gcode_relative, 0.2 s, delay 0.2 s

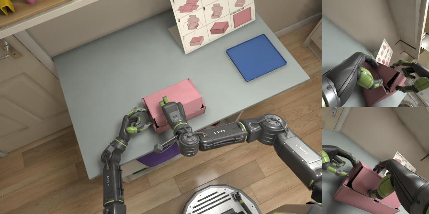R 564 64 971, 45 -3 -89, 89 -4 45, 63, tips 14 7 124, 24 85 126, 7 85 126, -10 41 66, -22 39 60. L 593 151 939, -6 -100 -1, -99 6 -15, 42, tips 16 -18 124, 23 -73 125, 7 -76 126, -10 -40 65, -22 -40 59. Base. Camera 227 152 1867, 38 -8 -92, -40 -91 -9

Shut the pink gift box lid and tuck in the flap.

T1 G91 G1 X-4.4 Y-2.5 Z-2.7 A-0.3 B0.9 C1.0 S46.6
T1 M100 (thumb) -1.3 2.9 -0.4
T1 M100 (index) 0.0 -2.4 0.0
T1 M100 (middle) 0.0 -3.5 -0.9
T1 M100 (ring) -0.1 -0.1 -2.1
T1 M100 (little) -0.2 0.0 -1.0
T2 G91 G1 X0.0 Y0.0 Z0.0 A0.0 B0.0 C0.0 S26.2
T2 M100 (thumb) -0.6 -1.6 0.0
T2 M100 (middle) -0.4 1.9 0.0
T2 M100 (little) 0.0 1.1 1.2
